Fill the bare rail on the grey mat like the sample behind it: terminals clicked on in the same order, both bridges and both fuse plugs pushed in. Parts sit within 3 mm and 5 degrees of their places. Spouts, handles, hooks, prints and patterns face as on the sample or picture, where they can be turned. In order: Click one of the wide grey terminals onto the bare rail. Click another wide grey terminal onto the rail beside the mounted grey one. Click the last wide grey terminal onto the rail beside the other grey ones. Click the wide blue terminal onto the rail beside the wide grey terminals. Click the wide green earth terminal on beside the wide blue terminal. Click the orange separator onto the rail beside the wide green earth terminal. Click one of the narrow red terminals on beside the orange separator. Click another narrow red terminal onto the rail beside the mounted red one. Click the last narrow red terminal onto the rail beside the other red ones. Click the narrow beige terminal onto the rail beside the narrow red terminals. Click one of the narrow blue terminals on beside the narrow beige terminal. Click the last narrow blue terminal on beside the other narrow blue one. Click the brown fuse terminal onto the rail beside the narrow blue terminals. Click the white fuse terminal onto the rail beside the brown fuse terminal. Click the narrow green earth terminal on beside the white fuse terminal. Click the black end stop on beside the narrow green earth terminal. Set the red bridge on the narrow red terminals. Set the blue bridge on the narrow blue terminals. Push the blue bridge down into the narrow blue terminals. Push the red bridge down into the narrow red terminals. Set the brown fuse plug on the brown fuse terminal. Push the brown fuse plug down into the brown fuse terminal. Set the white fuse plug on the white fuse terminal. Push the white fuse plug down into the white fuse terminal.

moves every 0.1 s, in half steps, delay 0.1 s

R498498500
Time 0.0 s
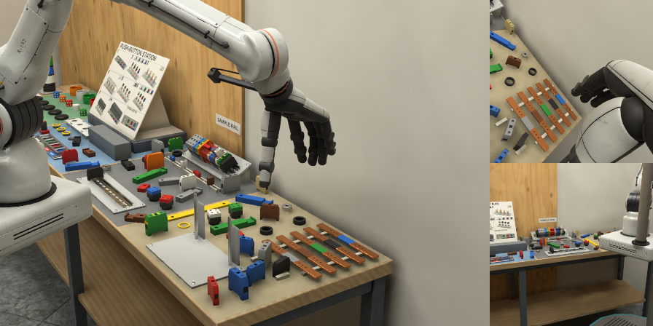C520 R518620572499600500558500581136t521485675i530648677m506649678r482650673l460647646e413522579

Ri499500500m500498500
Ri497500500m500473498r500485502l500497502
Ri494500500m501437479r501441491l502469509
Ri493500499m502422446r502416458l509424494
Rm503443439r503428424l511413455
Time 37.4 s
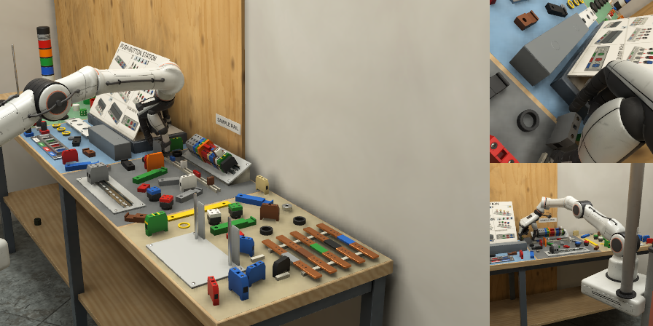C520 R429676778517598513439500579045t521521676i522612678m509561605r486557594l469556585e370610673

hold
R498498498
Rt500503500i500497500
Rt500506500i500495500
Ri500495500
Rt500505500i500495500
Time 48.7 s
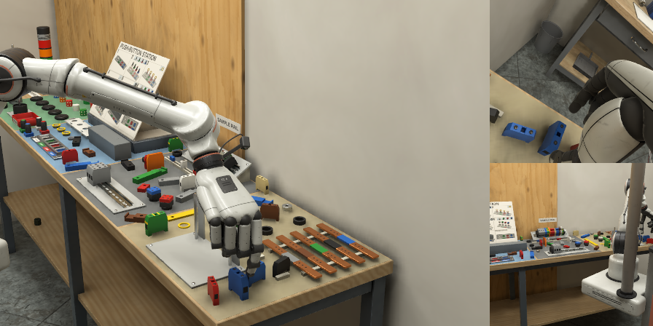C520 R492665558500600500551500414045t521520677i522612678m509562606r486557594l470555584e373577603

R498508500
R496518501
R496526501
R497530503
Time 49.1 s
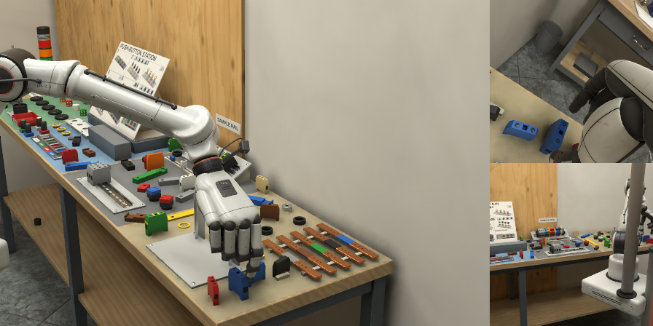C520 R492668558500600500551500414045t521520677i522612678m509562606r486557594l470555584e373578602

R497534503
R498532500
R498524500
R498516500
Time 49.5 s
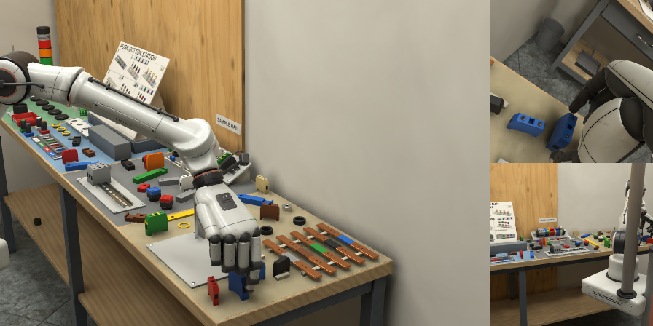C520 R492675558500600500551500414045t521520677i522612678m509562606r486557594l470555584e375579602

hold
R498502500
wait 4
R497498503
hold
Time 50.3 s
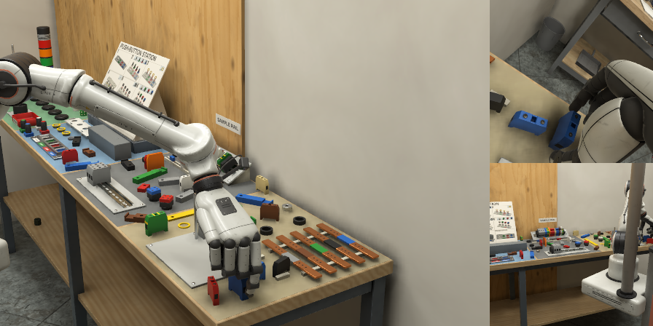C520 R492677558500600500551500414045t521520677i522612678m509562606r486557594l470555584e375579602

hold
hold
Rt500506500i500495500
hold
Ri500495500
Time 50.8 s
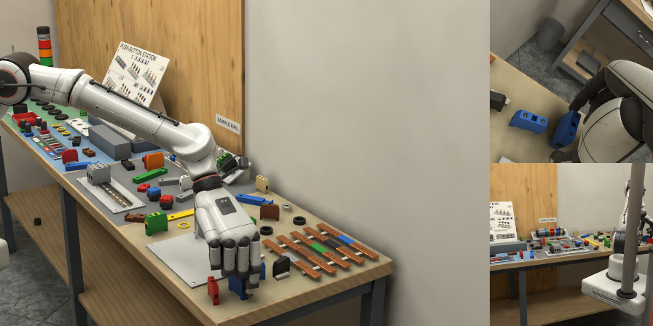C520 R492677558500600500551500414042t521523677i522610678m509562606r486557594l470555584e375579602

Rt500505500i500494500
Rt500504500i500494500
Rt500504500i500494500
Rt500500499i500499500
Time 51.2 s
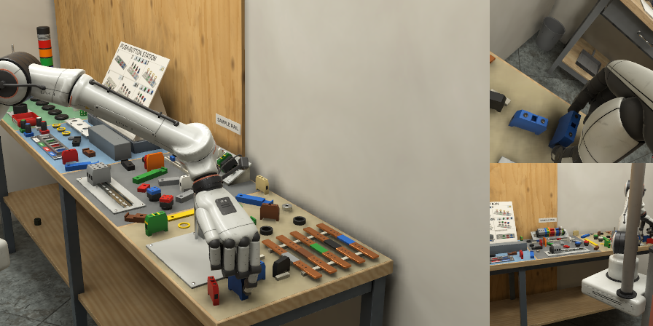C520 R492677558500600500551500414033t521528677i522604678m509562606r486557594l470555584e375579602

Rt501510498i501490498m500500498r500500498l500500499
Rt502520496i502480495m500499495r500500496l500500496
Rt502528494i503472493r500500496l501501496
R498488500m500500495r500500496l501501496
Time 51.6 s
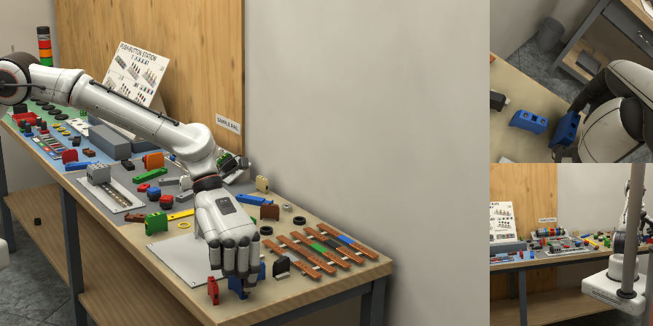C520 R492677558500600500551500414031t522530676i522601678m509562602r486557591l470556582e375579602

R498472500t502528494m500500495r500500496l501501496
R498446500r500500496
R498422500500498500500m500500496r500501496l500501497
R494404510500492500500m500500496r500501496l500501497
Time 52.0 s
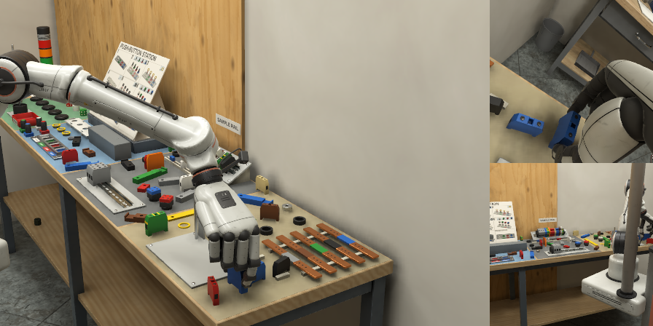C520 R492669558500600500551500414030t521530676i522601678m509561597r486557586l470557577e372577603

R486396522500486500500
R472406541500482500500m500500496r500501496l500501497
R457424561500480500500
R446448580500478500500m500501497r500501497l500501498
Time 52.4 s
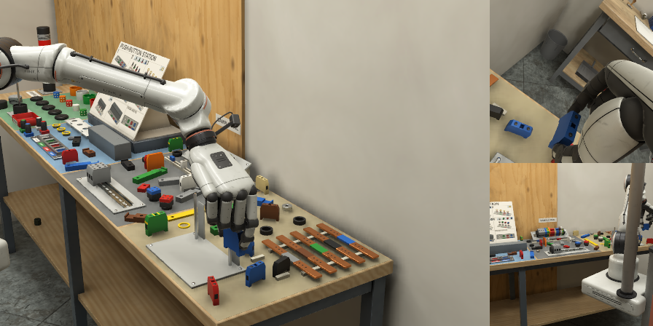C520 R487647567501600499562499422030t521530676i522601678m509562591r486558581l469558573e361567606

R440472589500478502500m500502498r499502498l500501499
R437490594500476502500
R437496592502476502500
R437498592502474502500r500502499
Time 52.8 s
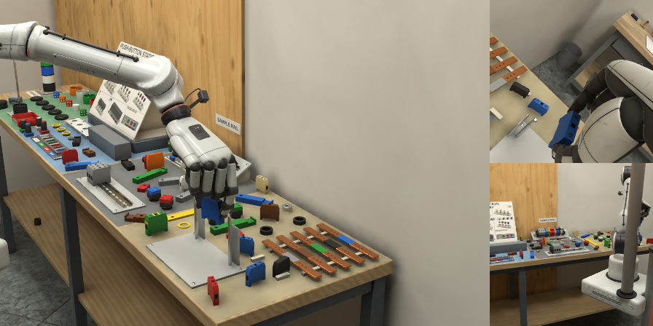C520 R475644584501600499573499432031t521530676i522601678m509563589r486560580l469559572e345558612

R437498594502472502500
R435500595502472502500
R435498595500472502500
R437498594500470502500
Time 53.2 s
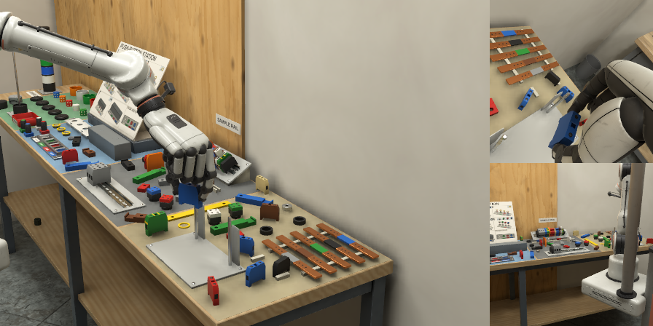C520 R462644604501600499586498448031t521530676i522601678m509564589r486561579l469559572e329554615

R438500596503470503500
R437500594503470503500
R437498594502470502500
R435498595502468502500
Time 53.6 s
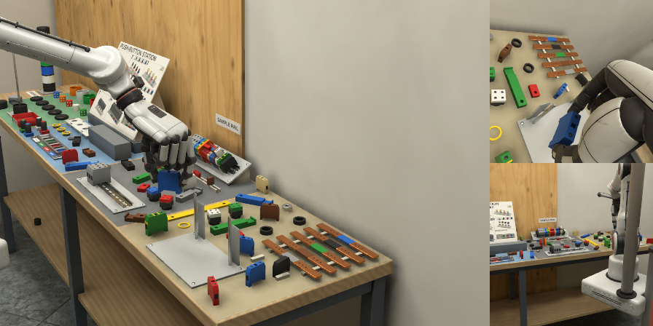C520 R449644624501600498595499469031t521530676i522601678m509564589r486561579l469559572e316552615

R436500597503468503500
R438500596503468503500
R439500594502470502500
R437500594502470502500
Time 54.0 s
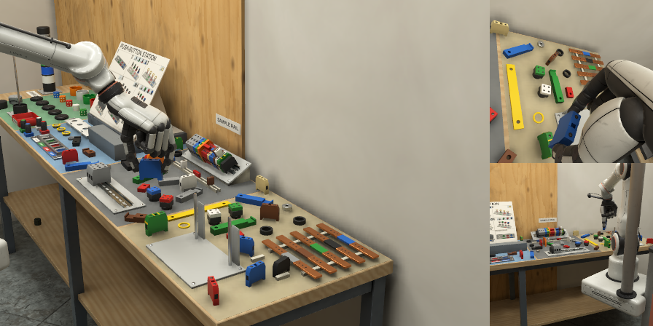C520 R436643645501600498600499492031t521530676i522601678m509564589r486561579l469559572e307552612

R438500596503470503500
R438500596503470503500
R438498596503470503500
R436500597503472503500
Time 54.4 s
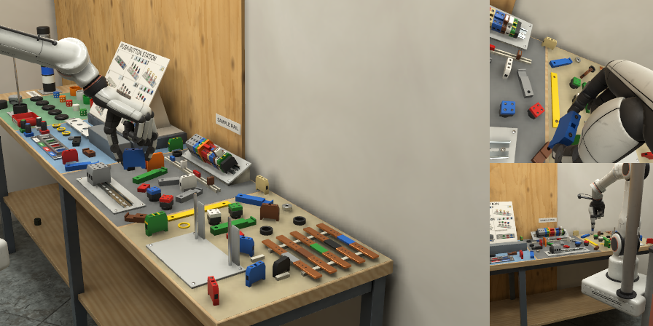C520 R423644665501600498599500513031t521530676i522601678m509564589r486561579l469559572e303552609

R438500596504472501500
R439502594504474501500
R439504594503476503500
R439518592503476503500
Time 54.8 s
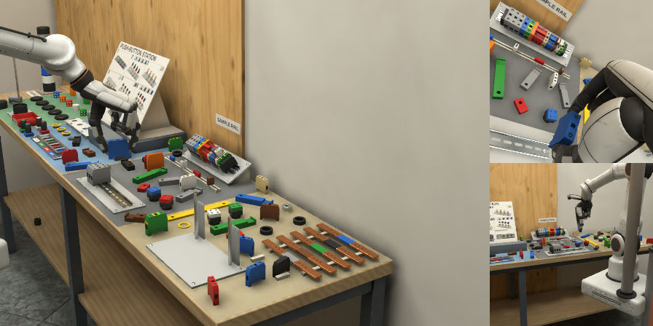C520 R409644685501600498594500533031t521530676i522601678m509564589r486561579l469559572e304552607

R442536587502478502500
R451558575502480502500
R462578560503480503500
R474586541503484503500
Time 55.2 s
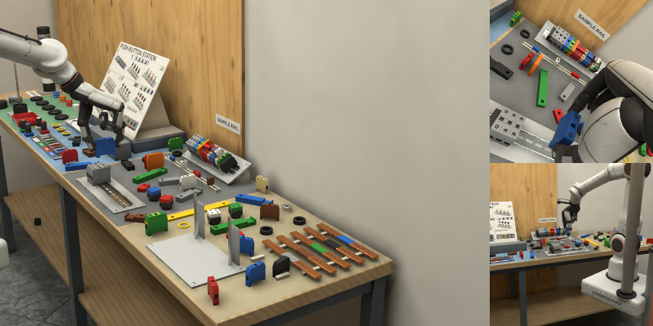C520 R398653703501600498588500548031t521530676i522601678m509564589r486561579l469559572e310552612

R485580524
R492564512
R497544505
R498526500502498500500
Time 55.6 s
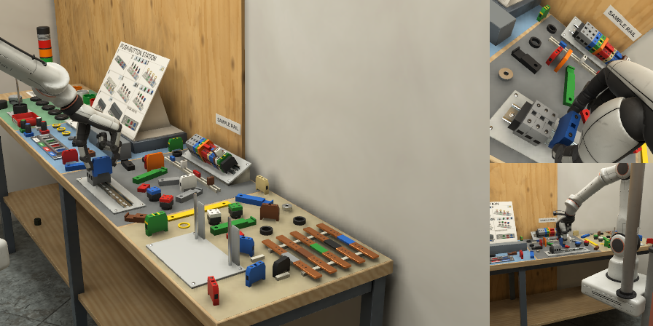C520 R395668707500600498585501552031t521530676i522601678m509564589r486561579l469559572e315552618

R498510500502498500500
hold
hold
hold
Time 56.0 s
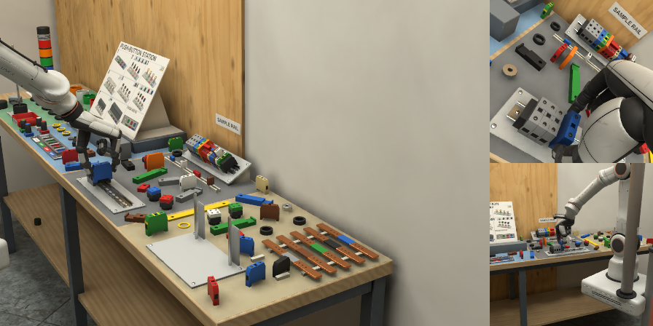C520 R395671708500600499585500553031t521530676i522601678m509564589r486561579l469559572e315552618

hold
hold
R503500497
hold
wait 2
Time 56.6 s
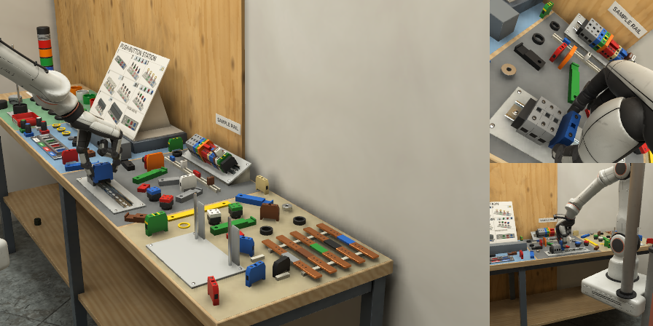C520 R395671708500600499585501553031t521530676i522601678m509564589r486561579l469559572e315552619

R498504502502502500500
R495508505502502502500
R495512505
R499512504
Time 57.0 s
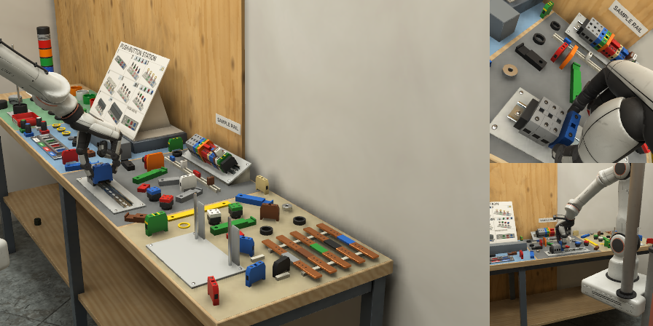C520 R395673709499600500585501552031t521530676i522601678m509564589r486561579l469559572e316552620

R498512502
R498510502
R498512500
R498514500
